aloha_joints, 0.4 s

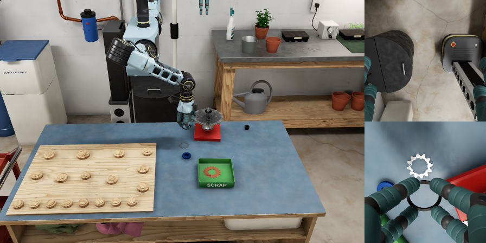R joints 31 125 -53 131 103 -59 -51, 279 -444 121, 0 -1 -100, 44 90 -1, 10, tips 19 -13 130, 19 12 131, -19 14 131, -19 -16 131. L joints 5 134 7 92 134 -98 96, 382 422 397, 0 0 -100, 0 -100 0, 112, tips 19 66 131, 19 -66 131, -19 -66 131, -19 66 131. Torso joints 755. Base. Camera 277 -1733 1031, -1 82 -57, 100 1 0
[0.080, 2.331, 0.116, 1.602, 2.345, -1.714, 1.676, 1.00, 0.019, 0.066, 0.131, 0.019, -0.066, 0.131, -0.019, -0.066, 0.131, -0.019, 0.066, 0.131, 0.549, 2.181, -0.930, 2.284, 1.802, -1.035, -0.891, 0.09, 0.019, -0.013, 0.130, 0.019, 0.012, 0.131, -0.019, 0.014, 0.131, -0.019, -0.016, 0.131, 0.755, 0.000, 0.000, 0.000]

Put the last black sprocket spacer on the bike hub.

[0.078, 2.331, 0.117, 1.600, 2.346, -1.714, 1.675, 1.00, 0.019, 0.066, 0.131, 0.019, -0.066, 0.131, -0.019, -0.066, 0.131, -0.019, 0.066, 0.131, 0.435, 1.930, -0.457, 2.202, 1.831, -1.383, -0.855, 0.00, 0.019, -0.010, 0.129, 0.019, 0.005, 0.128, -0.019, 0.007, 0.128, -0.019, -0.008, 0.128, 0.755, 0.000, 0.000, 0.000]
